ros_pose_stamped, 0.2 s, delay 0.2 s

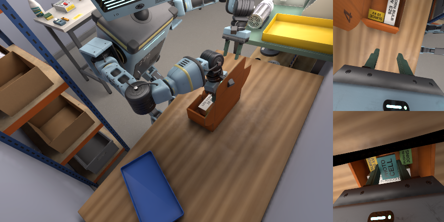R 576 -58 97, 20 -1 -98, -8 -100 0, 44. L 518 158 167, -1 -36 -93, -100 6 -1, 50. Base. Camera 828 -565 776, -50 38 -78, 77 60 -20
right_pose: {position: {x: 0.5760, y: -0.0580, z: 0.0966}, orientation: {x: 0.994, y: -0.038, z: 0.103, w: 0.003}}
right_gripper: {position: 0.0441}
left_pose: {position: {x: 0.5179, y: 0.1583, z: 0.1672}, orientation: {x: 0.672, y: -0.717, z: 0.128, w: 0.130}}
left_gripper: {position: 0.0502}
base: {forward: 0.0000, left: 0.0000, turn_left: 0.000}

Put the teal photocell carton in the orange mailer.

right_pose: {position: {x: 0.5767, y: -0.0560, z: 0.0343}, orientation: {x: 0.994, y: -0.036, z: 0.103, w: 0.003}}
right_gripper: {position: 0.0420}
left_pose: {position: {x: 0.5182, y: 0.1585, z: 0.1674}, orientation: {x: 0.672, y: -0.717, z: 0.128, w: 0.130}}
